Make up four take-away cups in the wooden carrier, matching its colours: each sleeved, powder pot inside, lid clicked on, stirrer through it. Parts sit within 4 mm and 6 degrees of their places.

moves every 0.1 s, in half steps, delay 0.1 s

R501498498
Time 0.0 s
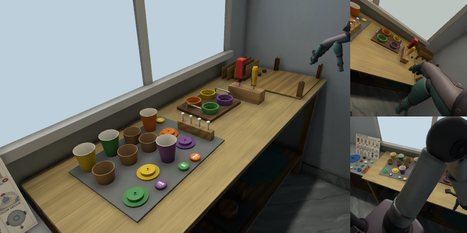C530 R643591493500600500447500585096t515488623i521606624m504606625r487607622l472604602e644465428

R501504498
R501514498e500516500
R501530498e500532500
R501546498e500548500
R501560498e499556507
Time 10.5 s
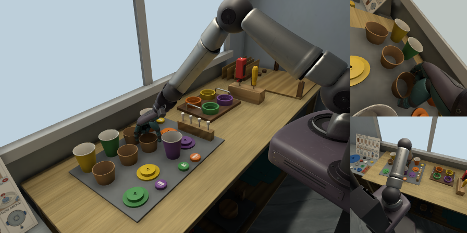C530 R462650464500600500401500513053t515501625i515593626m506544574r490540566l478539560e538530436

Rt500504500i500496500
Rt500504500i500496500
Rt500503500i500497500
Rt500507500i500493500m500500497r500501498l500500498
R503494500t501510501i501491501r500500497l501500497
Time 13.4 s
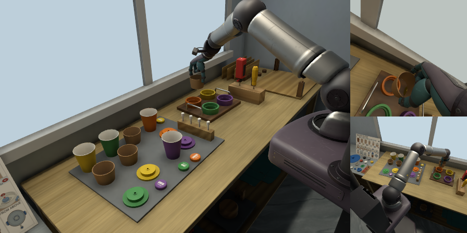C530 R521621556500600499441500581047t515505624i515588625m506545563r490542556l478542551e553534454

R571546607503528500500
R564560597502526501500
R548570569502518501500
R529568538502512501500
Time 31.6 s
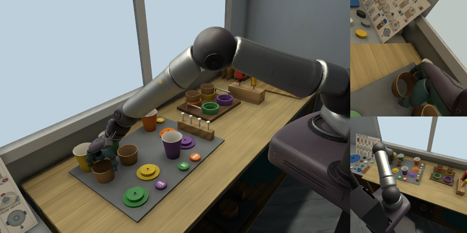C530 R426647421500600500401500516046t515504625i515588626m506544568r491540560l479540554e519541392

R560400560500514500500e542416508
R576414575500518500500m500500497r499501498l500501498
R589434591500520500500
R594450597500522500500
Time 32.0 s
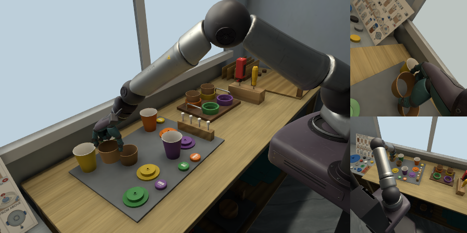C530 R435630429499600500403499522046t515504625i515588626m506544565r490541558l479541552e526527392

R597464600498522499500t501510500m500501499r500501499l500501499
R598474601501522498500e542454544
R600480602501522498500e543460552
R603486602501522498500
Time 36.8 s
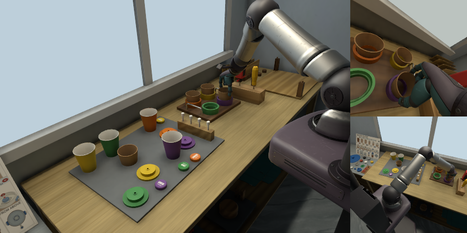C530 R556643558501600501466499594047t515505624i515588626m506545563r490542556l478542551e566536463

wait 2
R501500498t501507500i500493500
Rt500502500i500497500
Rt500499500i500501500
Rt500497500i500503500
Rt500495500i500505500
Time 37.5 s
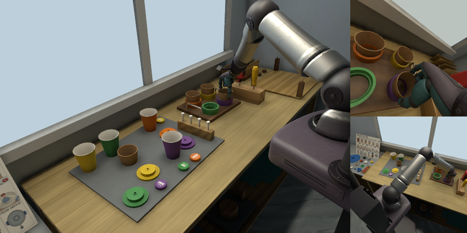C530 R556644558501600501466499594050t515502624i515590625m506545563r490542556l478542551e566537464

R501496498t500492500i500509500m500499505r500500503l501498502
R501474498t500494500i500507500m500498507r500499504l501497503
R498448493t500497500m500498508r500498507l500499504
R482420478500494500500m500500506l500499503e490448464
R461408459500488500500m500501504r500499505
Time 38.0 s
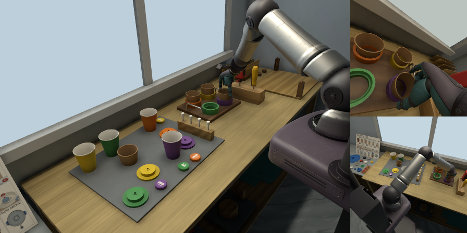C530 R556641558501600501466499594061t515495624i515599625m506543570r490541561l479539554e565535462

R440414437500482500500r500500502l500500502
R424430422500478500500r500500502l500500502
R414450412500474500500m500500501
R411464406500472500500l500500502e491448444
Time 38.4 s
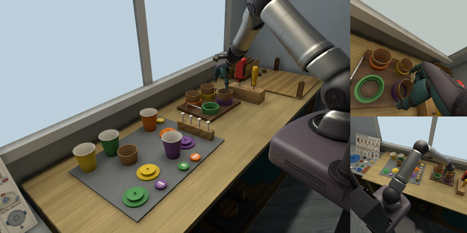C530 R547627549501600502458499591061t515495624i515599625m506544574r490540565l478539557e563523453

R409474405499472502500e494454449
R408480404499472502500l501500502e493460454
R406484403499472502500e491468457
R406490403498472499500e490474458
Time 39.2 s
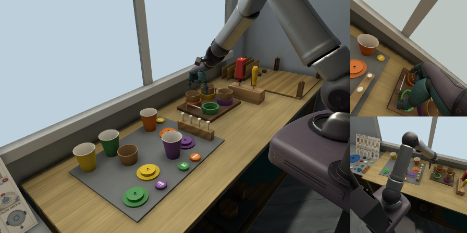C530 R515620516500600501430499572061t515495624i515599625m506544574r490540566l479539560e560510437

R407496405500472500500
R408498404500472500500
R406498403500472500500e472500468
R406498403499472502500e472502470
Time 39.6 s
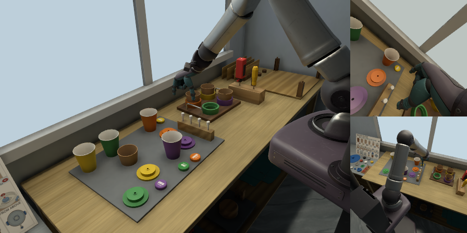C530 R498620500500600501419499559061t515495624i515599625m506544574r490540566l479539560e556508430

R408498404499472502500e471506469
R408498404499472502500e466508468
R408498404500472500500e463512466
R405496404500472500500e462514465
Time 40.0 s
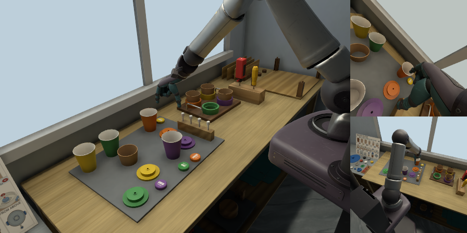C530 R482620483500600501410499544061t515495624i515599625m506544574r490540566l479539560e551509424

R408498404500472500500
R408498404499470502500
R408500404499472502500
R408504404499472502500
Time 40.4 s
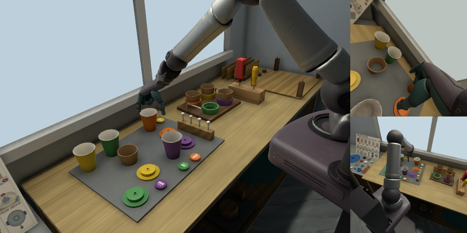C530 R465620467500600501404500529061t515495624i515599625m506544574r490540566l479539560e544511418

R411520406500474500500e451540474
R419542415500474500500
R437572435500480500500
R458596454499486502500
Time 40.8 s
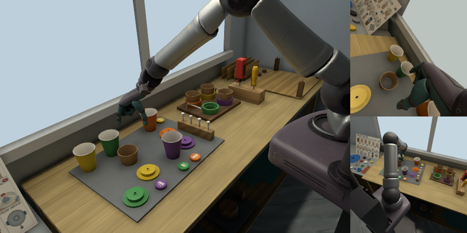C530 R449623451500600500401500513061t515495624i515599625m506544574r490540566l479539560e536518413

R479596475
R493580489
R501548498
hold
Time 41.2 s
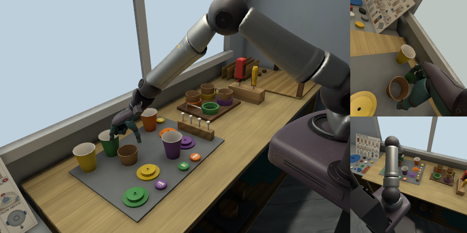C530 R443639445500600500400500507061t515495624i515599625m506544574r490540566l479539560e530528416

R503504500
hold
hold
hold
hold
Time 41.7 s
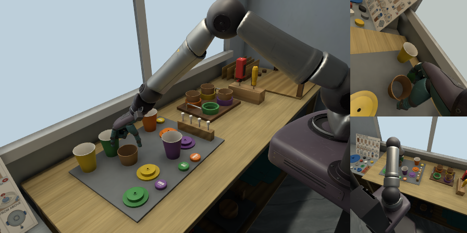C530 R443642445499600500400499507061t515495624i515598625m506544574r490540566l479539560e529530418

hold
R504498501
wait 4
R502516497t500505500i500495500
R502536494501500498500
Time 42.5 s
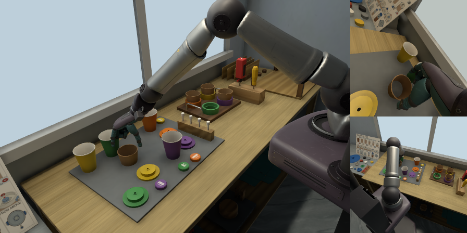C530 R444642445499600500400499507061t515495624i515598625m506544574r490540566l479539560e529530418

R504546495t500505500i500496500e489532517
R502540497t500505500i500496500
R503524500t500505500i500496500
Rt500505500i500496500
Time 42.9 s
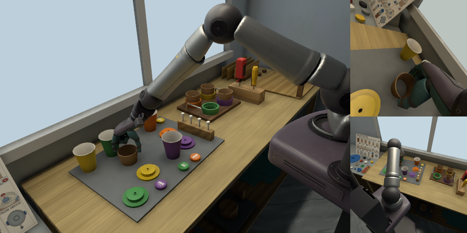C530 R444648445500600500400500507052t515501624i515593626m506544574r490540566l479539560e528534420

Rt500501500i500499500
Rt500506501i500495501m500500499r500500499l500500499
Rt500510501i500490501m500500497r500500497l500500497
hold
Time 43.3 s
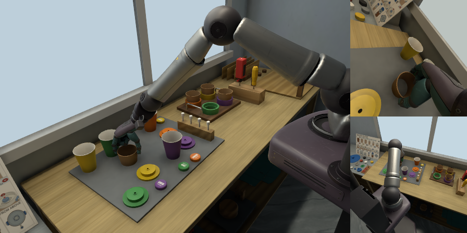C530 R443650445500600500400500507048t515504625i515590626m506544574r490540565l479539559e528535421

Rm500500497r500500497l501500497
R503494500t500509500m500500497r500500497l501501498
R503474500m500500497l501501498
R506444502m500500497r500500497l500500498
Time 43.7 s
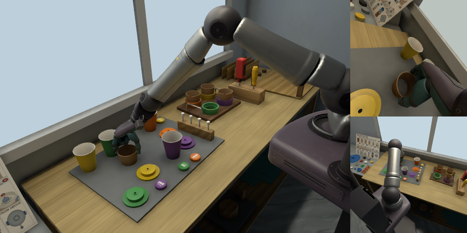C530 R443650445500600500400500507047t515505625i515590626m506544570r490540561l479540555e528535421

R516412512500504500500
R530392526500508500500m500500497r500501497l500500498
R550392547500514500500e545424479
R569404565500520500500m500500497r500501498l500501498
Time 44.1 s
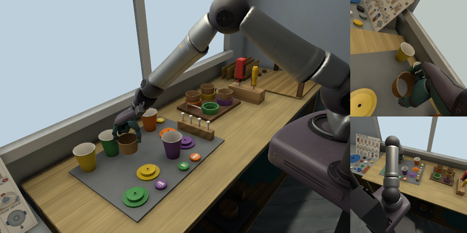C530 R446635447500600500400500510047t515505625i515590626m506544566r490540559l479540553e531526416

R585426580500526500500
R592442591500528500500i501491500m500501498r499501499l500501499
R595458593500530500500
R598468596500530500500e545468523
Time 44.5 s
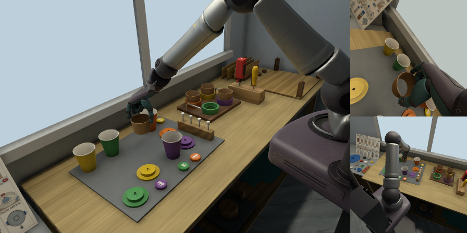C530 R460623461500600500403500524047t515505625i515589626m506544564r490541557l478541552e540515416

R601478595498530499500m500501499r500501499l500501499e543474526
R601484598500530500500e540480530
R601488598500530500500e533484529
R601492598500530500500e529490531
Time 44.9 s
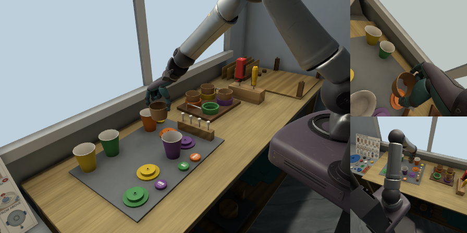C530 R476619478500600500409500541048t515505625i515589626m506545563r490542556l478542551e548509421

R601494598501530498500e528494532
R601498598501530498500
R603500599501532498500
R603500599500532500500
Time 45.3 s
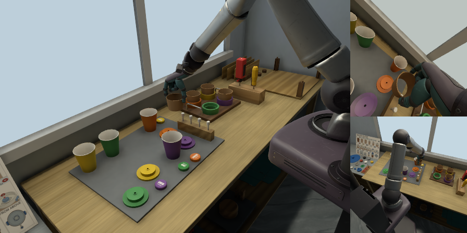C530 R493618495500600500418500557048t515505625i515589626m506546563r490542556l478542551e553508426

R601498598500532500500
R601498598500530500500e519510538
R601502598500530500500
R601506598500530500500
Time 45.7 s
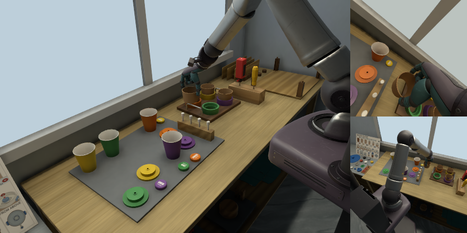C530 R510619512500600500430500571048t515505625i515589626m506546563r490542556l478542551e556509432

R601514598500532500500
R596524594502530501500
R585548580503526500500e514542562
R567572563503520500500e519548569
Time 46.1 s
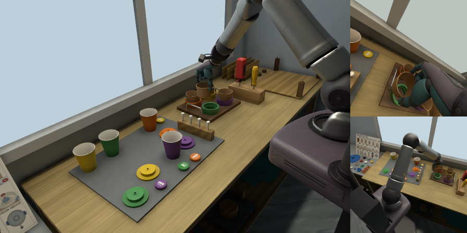C530 R527622529500600500444500583048t515505625i515589626m506546563r490542556l478542551e558513439

R543582536500512500500e520548565
R520576516500506500500e520542552
R508548503
R501524498t502509500r500501500
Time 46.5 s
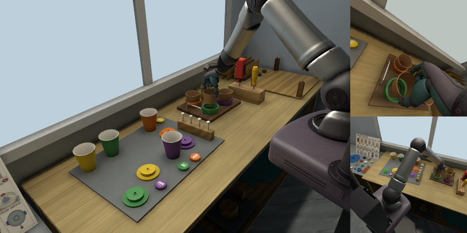C530 R534635535500600500450500587048t515505625i515589626m506546563r490542556l478542551e561521450

R501504498
hold
hold
R502504497501500498500
R502512497
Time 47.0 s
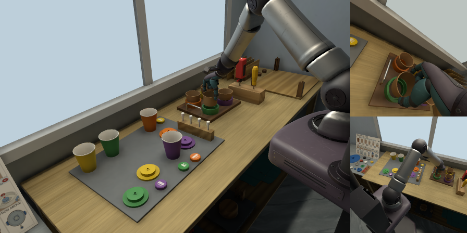C530 R534637535500600500450500587048t516505625i515589626m506546563r490543556l478542551e563522452

R502522497501500498500
R504528498
R504530498t499509500
R501528498
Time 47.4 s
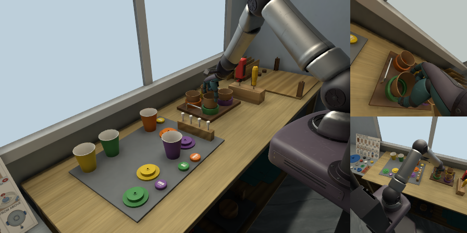C530 R534640535501600501450500587048t516505625i515589626m506546563r490543556l478542551e563524454

R501520498
R501510498
hold
hold
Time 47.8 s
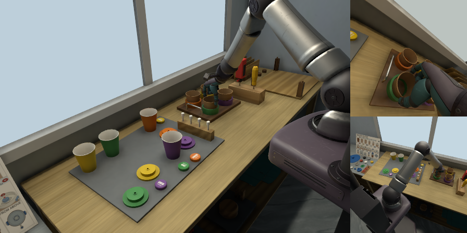C530 R534644535501600501450500587048t515505624i515589626m506546563r490543556l478542551e565526456

Rt501507500i500494500
R501502498t500502500i500498500
Rt500499500i500501500
Rt500497500i500503500
Rt500495500i500505500
R503494500t500492500i500508500m500499505r500498503l500498504
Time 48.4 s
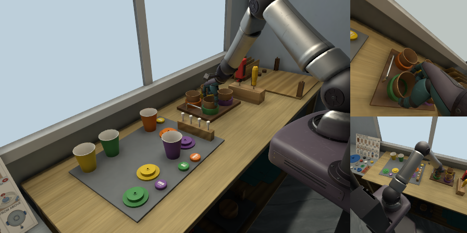C530 R534644535501600501450500587050t515503624i515591625m506546563r490543556l478542551e565526456

R501472498i500505500m500498507r500498506l500499503
R494450495500498500500m500498507r500499504l501498506
R465434483500492500500m500500506r500500502
R434432468500484500500m500500505r500500502l500500503
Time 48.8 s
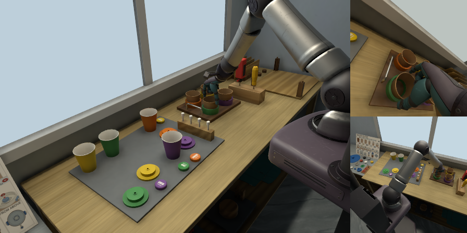C530 R534641535501600501450500586060t515495624i515598625m506543569r490541561l478540554e564524454

R404442457500476500500l500500502e456478450
R390456451500472500500r500500502l500500502
R386470448499470502500r500500502
R383480445499470502500r500500502
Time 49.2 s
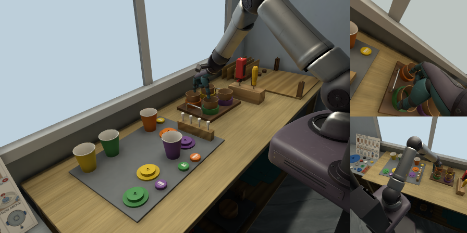C530 R520631529501600501440500580060t515495624i515598625m506543574r490541563l478540558e556520445

R380484445499470502500r500500502
R380488445500470500500l501499501
R380490445500470500500r500499501e459522478
R380492445499470502500r500499501e461526482
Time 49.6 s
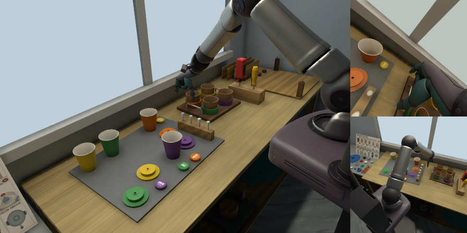C530 R499628520501600501427500568061t515495624i515598625m506543574r490541565l478539559e548522439

R380496445499470502500e461532485
R381498447499470502500
R381504447500470503500
R387512449500472503500
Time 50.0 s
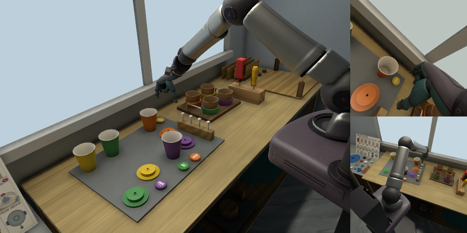C530 R478627511501600500416501554061t515495624i515598625m506543574r490540566l479539560e541526436

R413524459499476502500
R441532471499484502500
R471524485
hold
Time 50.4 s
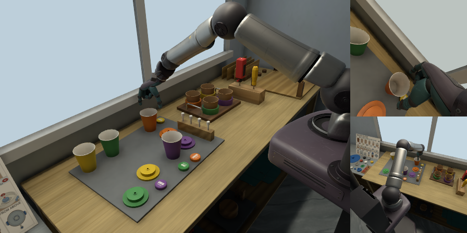C530 R461631503501600500409501541061t515495624i515598625m506543574r490540566l479539560e534535434

hold
R503500500
R503500500
R503502500t500505500i500495500
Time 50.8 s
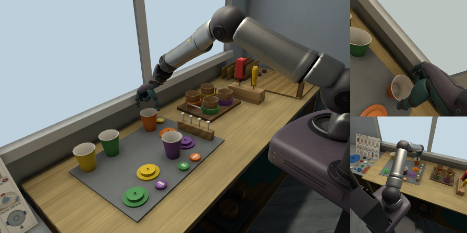C530 R459632503500600500408500540061t515495624i515598625m506543574r490540566l479539560e534537435

R503516500
R504532498t500505500i500496500
R503542500t500505500i500496500
R503536500t500505500i500496500
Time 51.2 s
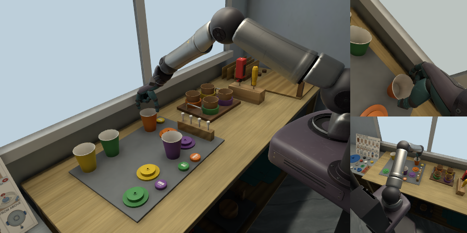C530 R459635503500600500408500540053t515500624i515593626m506543574r490540566l479539560e533538435

R503522500t500502500i500496500
Rt500503500
Rt500508501i500493501m500500498r500500498l500500498
Rt500510501i500491501m500500497r500500497l501500497
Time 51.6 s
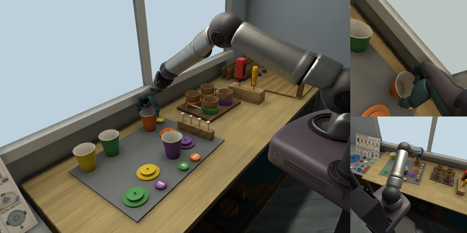C530 R460640503500600500408500540049t515502624i515590625m506543574r490540566l479539560e533541436

Rm500500497
Rt500511500i501490500m500500497r500500497l501500497
Rm500500497r500500497
R503496500m500500497l500500497
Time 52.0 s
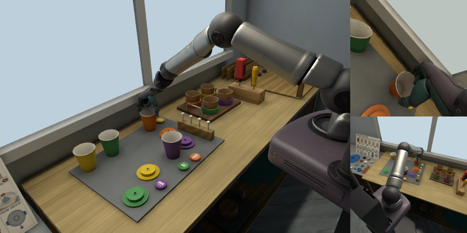C530 R459640503500600500408500540046t515505625i515588626m506544571r490540563l480539557e533541436

R503476500t501509500m500500497r500500497e504490498
R504450501e509474492
R517420514500504500500m500500497r500501497l500501498e516458490
R534404527500510500500
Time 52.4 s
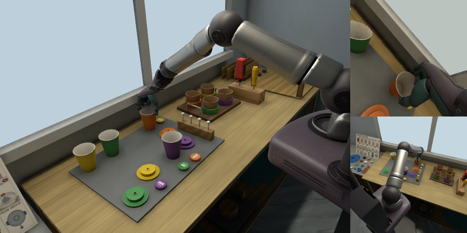C530 R459637503500600500408500540045t515506625i515588626m506544567r491540559l479539554e533539436

R555408549501516498500m500500497
R572422567500522500500t500510500i500490500m500501498r499501499l500501499
R585442580500526500500
R591458588500528500500
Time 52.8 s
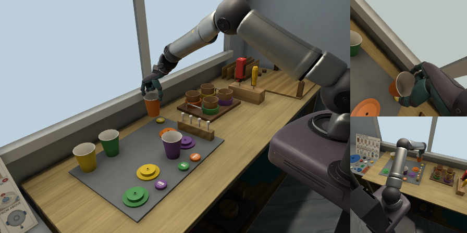C530 R467622510500600500412500547044t515506625i515587626m506544564r490541557l479540552e537530434

R594470590500528500500r500501499l500501499e528492530
R594478590500528500500e527498534
R596482591500528500500e527504537
R597486593501530498500e523512536
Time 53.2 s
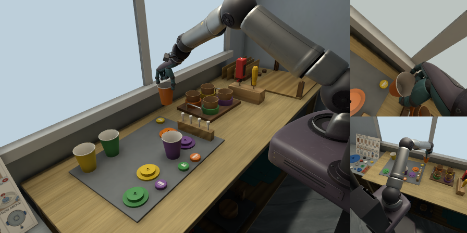C530 R482616525500600500421500561044t515507625i515587626m506545563r490542556l478541551e542528439

R597492590500530500500
R597496590500530500500
R594500590500530500500
R591504588500528500500
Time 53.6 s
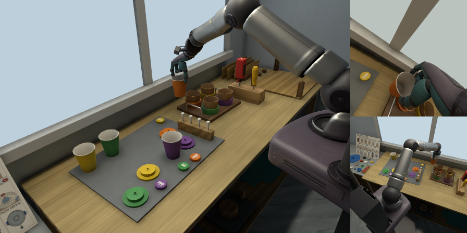C530 R498615541500600500433500574044t515507625i515587626m506545563r490542556l478541551e546530445

R575512570502522501500
R557520550502516501500
R532516528
R516508512
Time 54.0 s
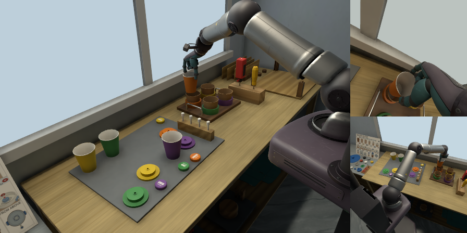C530 R512617554500600500444500583044t515507625i515587626m506545563r490542556l478541551e549536451

hold
hold
hold
hold
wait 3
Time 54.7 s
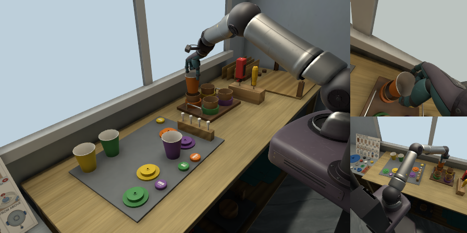C530 R513618556500600500445500584044t515507625i515587626m506545563r490542556l478541551e549537453

R502504494501500498500
R503512492
R503528492
R502546497501500498500
R501568498e499532517
